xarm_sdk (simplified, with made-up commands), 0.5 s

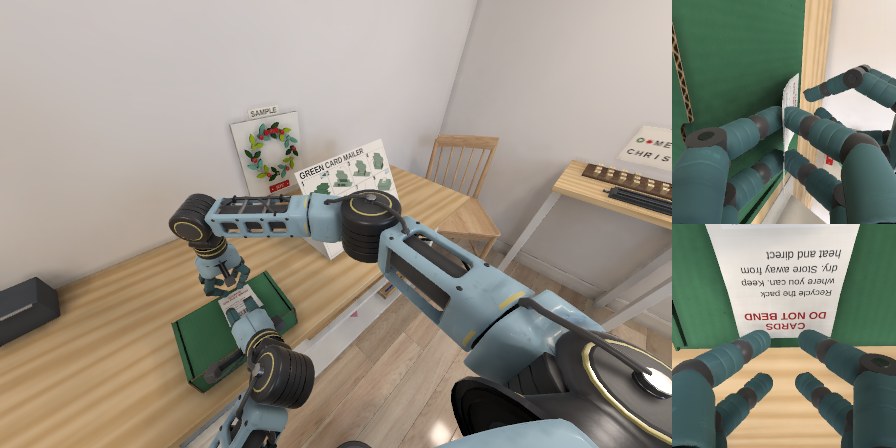R 546 39 903, 10 3 -99, -21 98 1, 18, tips 19 -17 131, 19 18 131, -19 16 131, -19 -17 131. L 444 22 906, 86 21 -47, 46 11 88, 0, tips 19 5 130, 19 -5 130, -19 -5 130, -19 5 130. Base. Camera 129 -40 1372, 68 -36 -64, -47 -88 0
right.set_servo_cartesian([545.9, 38.7, 902.6, 179.6, 6.1, -167.9])
right.set_gripper_position(140)
right.move_thumb(18.5, -16.9, 131.4)
right.move_index(18.6, 17.7, 131.2)
right.move_middle(-18.6, 16.4, 131.1)
right.move_ring(-18.6, -16.7, 131.0)
left.set_servo_cartesian([443.7, 22.4, 905.5, 118.1, -0.1, 103.4])
left.set_gripper_position(0)
left.move_thumb(18.7, 4.9, 129.8)
left.move_index(18.6, -5.4, 130.1)
left.move_middle(-18.6, -4.8, 130.0)
left.move_ring(-18.6, 5.4, 129.8)
base.move(0.0, 0.0, 0.0)

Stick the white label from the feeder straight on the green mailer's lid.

right.set_servo_cartesian([542.8, 38.1, 891.2, 179.6, 6.1, -167.8])
right.set_gripper_position(138)
right.move_thumb(18.4, -17.6, 130.8)
right.move_index(18.6, 17.3, 131.1)
right.move_middle(-18.6, 17.0, 130.6)
right.move_ring(-18.6, -16.6, 131.5)
left.set_servo_cartesian([440.8, 22.1, 906.1, 118.8, -0.1, 102.9])
left.move_thumb(18.7, -12.1, 119.9)
left.move_index(18.6, 21.6, 111.9)
left.move_middle(-18.6, 22.1, 111.7)
left.move_ring(-18.6, -20.5, 112.9)
base.move(0.1, -0.1, 0.0)
